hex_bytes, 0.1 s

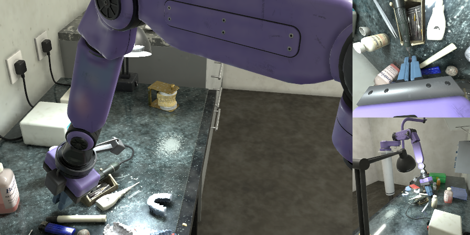R -224 551 610, -35 90 26, 71 44 -56, 6. Camera 583, 0 51 86, 100 0 0

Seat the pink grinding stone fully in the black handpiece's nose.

87D8027FF800800800FEC
